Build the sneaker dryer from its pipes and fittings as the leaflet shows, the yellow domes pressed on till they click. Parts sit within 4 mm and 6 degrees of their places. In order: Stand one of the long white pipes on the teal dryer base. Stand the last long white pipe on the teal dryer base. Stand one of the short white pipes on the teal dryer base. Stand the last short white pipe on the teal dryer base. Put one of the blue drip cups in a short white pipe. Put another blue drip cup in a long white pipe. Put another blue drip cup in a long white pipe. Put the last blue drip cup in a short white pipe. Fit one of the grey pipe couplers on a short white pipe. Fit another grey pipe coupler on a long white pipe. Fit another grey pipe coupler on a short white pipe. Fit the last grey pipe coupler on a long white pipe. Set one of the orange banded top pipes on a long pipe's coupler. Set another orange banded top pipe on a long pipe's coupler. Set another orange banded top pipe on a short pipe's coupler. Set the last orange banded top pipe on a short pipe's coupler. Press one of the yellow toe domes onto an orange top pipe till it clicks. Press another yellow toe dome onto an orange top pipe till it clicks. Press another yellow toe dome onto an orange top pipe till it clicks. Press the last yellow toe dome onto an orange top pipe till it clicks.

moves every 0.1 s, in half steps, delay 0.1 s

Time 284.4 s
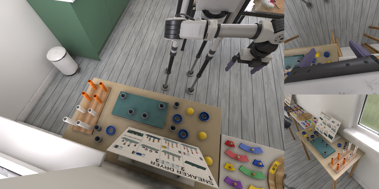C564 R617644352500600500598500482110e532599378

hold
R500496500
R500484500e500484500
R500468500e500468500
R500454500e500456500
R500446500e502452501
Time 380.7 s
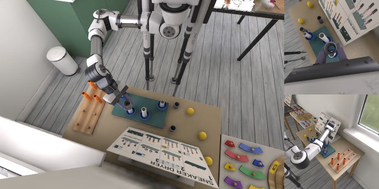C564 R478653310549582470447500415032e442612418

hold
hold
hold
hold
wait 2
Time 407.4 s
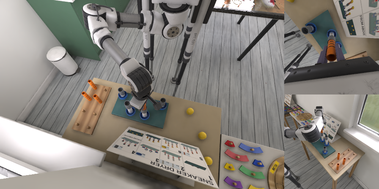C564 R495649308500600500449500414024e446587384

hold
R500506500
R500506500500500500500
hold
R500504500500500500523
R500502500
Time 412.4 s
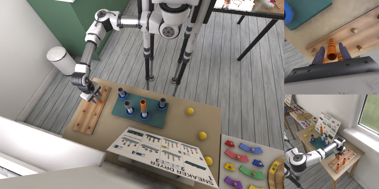C564 R419688335500600500449500414040e443615421

hold
R500500500500500500484
hold
hold
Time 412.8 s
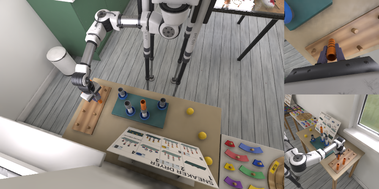C564 R419688335500600500449500414024e443615421

hold
R500476500
R503452499
R516426494
R533418486
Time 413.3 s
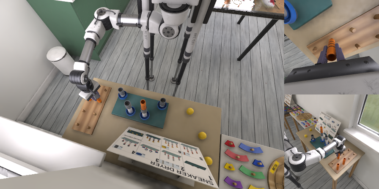C564 R420682335500600500449500414024e443613422

R553416477e500460493
R565424473e499466490
R574428472e499464483
R574426472e499462483
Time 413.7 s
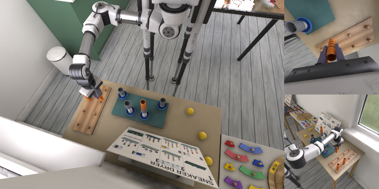C564 R431665330500600500449500414024e443605421

R574428472
R572426471
R572428471
R572428471
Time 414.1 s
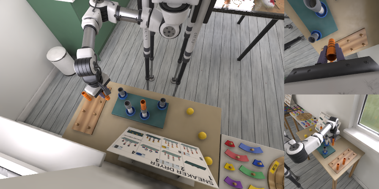C564 R446651325500600500449500414024e443597416

R574430472
R576434471
R577446469
R579464468
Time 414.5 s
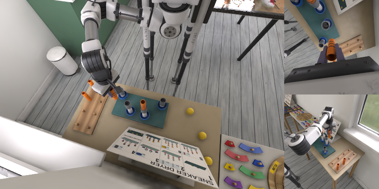C564 R461637319500600500449500414024e444589409

R565484473
R545496482
R523502491
R509502497
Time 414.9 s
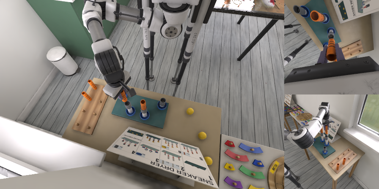C564 R473634314500600500449500414024e445584401

hold
hold
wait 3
R500514500
R502530501
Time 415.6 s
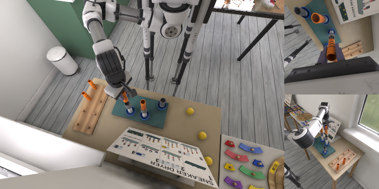C564 R473634314500600500449500414024e445584400

R501538503
R499536502
R500532500
R500526500
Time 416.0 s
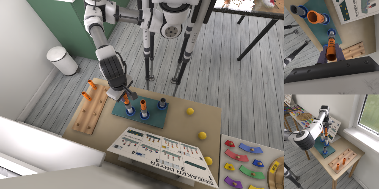C564 R473641315500600500449500414024e444587400

R500522500
R500522500
R500522500
R500522500
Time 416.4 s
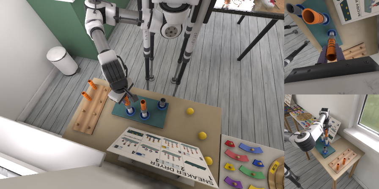C564 R473646315500600500449500414024e443590400

R500522500
R500520500
R500512500
hold
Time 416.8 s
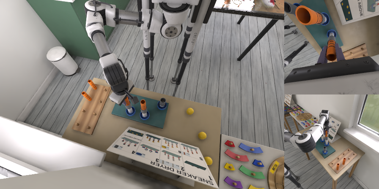C564 R473650315500600500449500414024e443592400

hold
R500504500500500500523
R500502500
R500500500
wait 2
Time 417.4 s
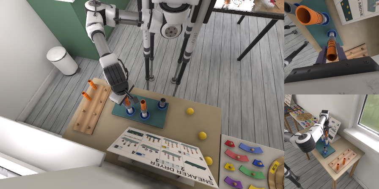C564 R473650315500600500449500414038e443592400

hold
hold
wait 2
R497472501
R494442501
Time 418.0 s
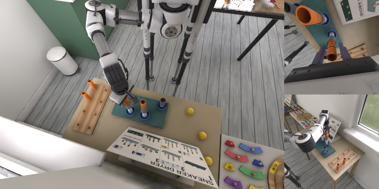C564 R473650315500600500449500414047e443592400

R491412503
R481404507
R454430515
R425474527
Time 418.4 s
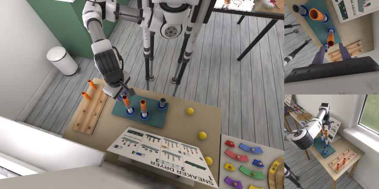C564 R470632316500600500449500414047e444585402

R406522534
R403548535
R404560533
R403562535
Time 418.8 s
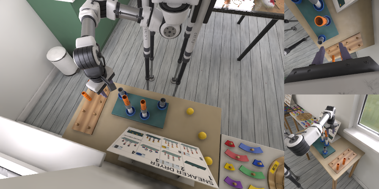C564 R452637322501600500449500414047e444588411

R403562535
R403560535
R406560534
R405560536
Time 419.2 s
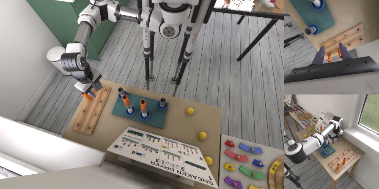C564 R432649329501600500449500414047e443596418

R404560533
R404560533
R407560532
R413556531
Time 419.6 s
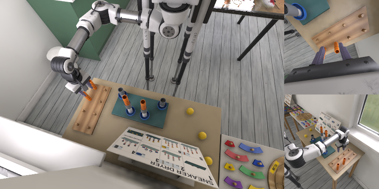C564 R411663336501600500449500414047e443605421

R431544524
R453530517
R476514508
R491504503
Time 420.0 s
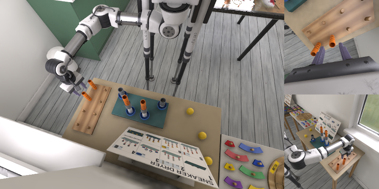C564 R400670340501600500449500414047e442608420

hold
R500500500
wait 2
R500518500
R500538500
R500558500
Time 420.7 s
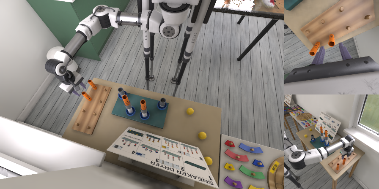C564 R400672340500600500449500414047e442611420

R500562500
R502558501
R500546500499500502479
R500534500
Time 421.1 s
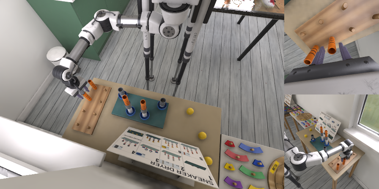C564 R400684340500600500449500414047e442616420

R500524500
R500512500
hold
hold
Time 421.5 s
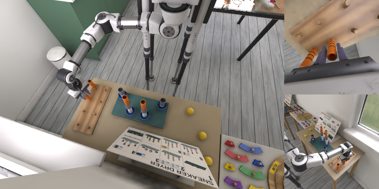C564 R400688340500600499449499414026e442618420

R500500500500500500484
hold
hold
hold
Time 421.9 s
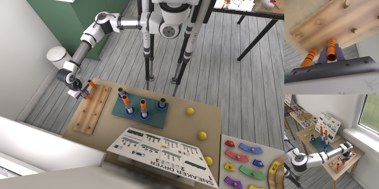C564 R400688340500600499449499414024e442618420

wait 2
R500476500
R504450501
R528430501
R557428501
R578432501e509470534
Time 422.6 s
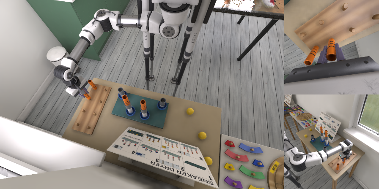C564 R402680340500600499449499414024e443613421

R590438502501500498500
R594442502
R594444502
R595442500
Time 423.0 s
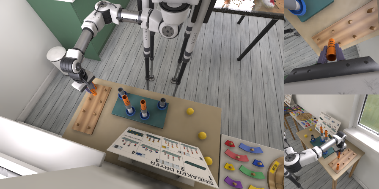C564 R421665341499600500449499414024e445605429

R597444501
R597444501
R597446501
R596454503
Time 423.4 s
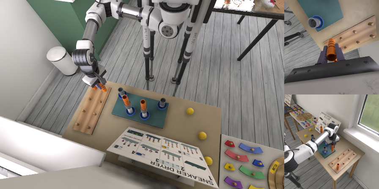C564 R438656341499600500449499414024e446600432

R592466503
R575480502
R555490500
R529496500
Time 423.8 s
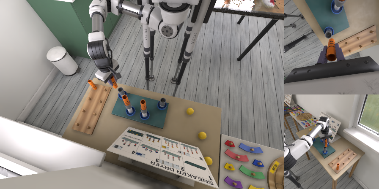C564 R456648342499600500449500414024e447595432

hold
R501500498
hold
hold
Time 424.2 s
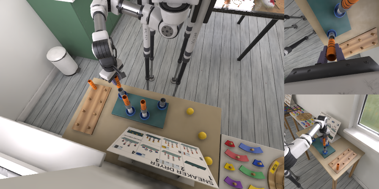C564 R459648342500600500449500414024e447594432

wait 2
R500514500
R499530502
R499538502
R497536501
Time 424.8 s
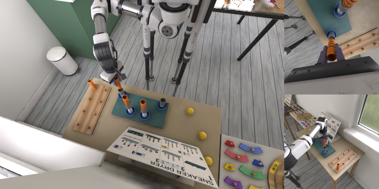C564 R459652342500600500449500414024e447596432

R500532500
R500526500
R500522500
R500522500
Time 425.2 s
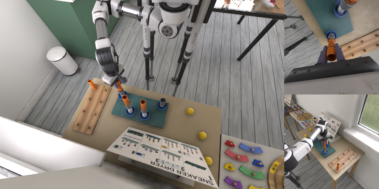C564 R459658342500600500449500414024e446599432

R501522498
R501522498
R500522500
R499520502
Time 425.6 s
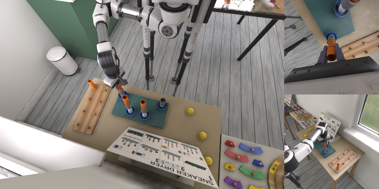C564 R459662342500600500449500414024e446601432

R499512502
R500506500
hold
hold
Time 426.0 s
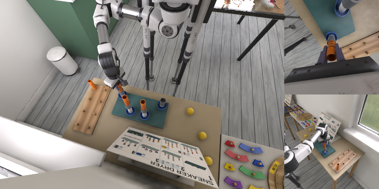C564 R459664342500600500449500414024e446602432

R500504500500500500523
R500502500
R500500500
hold
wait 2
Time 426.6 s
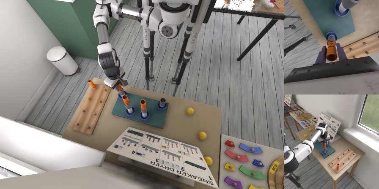C564 R459664342500600500449500414039e446602432

hold
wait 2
R497474501
R494444501
R491412503
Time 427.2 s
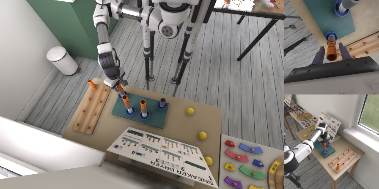C564 R459660342500600500449500414047e446599432

R483404508
R455430518
R426472528
R408516535
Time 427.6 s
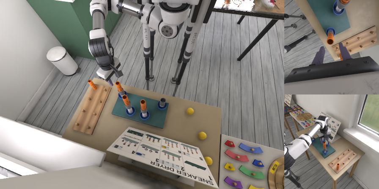C564 R453645344500600500449500414047e449594436

R404544537
R404558537
R404558537e504542519
R405558536
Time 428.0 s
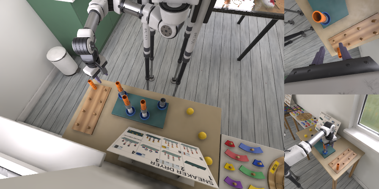C564 R433653352500600500449500414047e450601441

R403558535
R406558534
R413554534
R432542527
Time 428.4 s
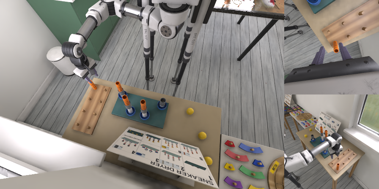C564 R416663358501600500449500414047e450606442

R452528519
R476516508
hold
R498500499
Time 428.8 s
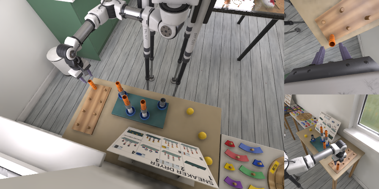C564 R406670362500600500449500414047e449610441

hold
hold
R500500500
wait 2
R500520500
R500540500
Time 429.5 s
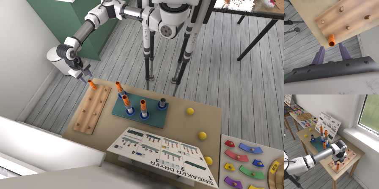C564 R406671362500600500449500414047e449610441

R500558500
R500562500
R500556500
R500546500500500500479
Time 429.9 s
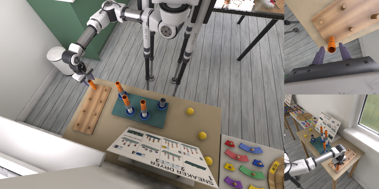C564 R406681362500600500449500414047e449614441

R500534500
R500526500
R500512500
hold
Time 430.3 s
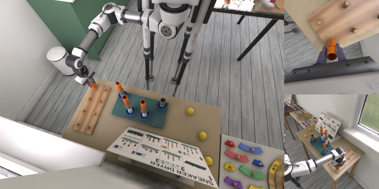C564 R405688362500600500449500414026e449618441

R500500500
R500500500500500500485
hold
hold
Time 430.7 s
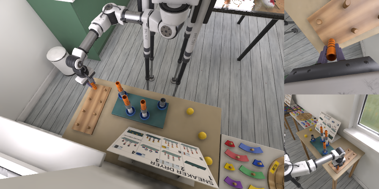C564 R406688362500600500449500414024e449618440

hold
R500474500
R504444498e501476506
R522416493e501464506
R543406485e502458508
